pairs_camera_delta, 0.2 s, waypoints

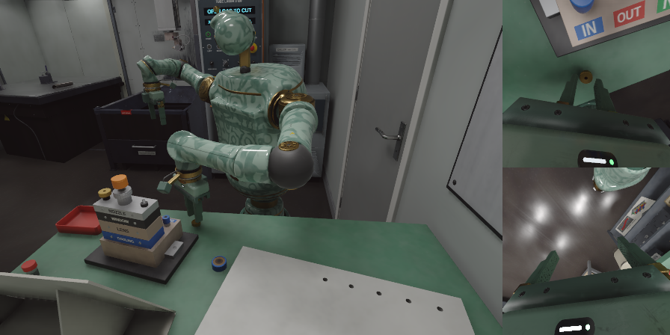R -402 -210 1152, 2 90 44, 61 34 -71, 110. L -163 136 769, 2 90 45, -68 -32 66, 31. Base. Camera 497, -2 -90 -44

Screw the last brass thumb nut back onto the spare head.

R: position x=+0 y=+0 z=+0 | L: position x=+1 y=+14 z=+8 rotation rx=-0.4 ry=+0.3 rz=-0.6 | base forward=+0 left=+0 turn_left=+0.0
